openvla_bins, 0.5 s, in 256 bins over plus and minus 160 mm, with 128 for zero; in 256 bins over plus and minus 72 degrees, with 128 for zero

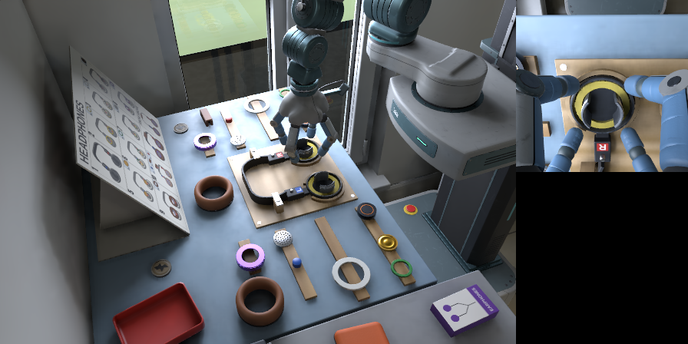R 109 -66 1115, 6 71 70, -46 64 -62, 76, tips 0 -48 157, 48 0 157, 0 47 157, -48 0 157. Camera 768, -5 -71 -70

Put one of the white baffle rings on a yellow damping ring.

129 117 94 128 128 128 130 128 124 128 131 128 128 128 132 128 124 128 128
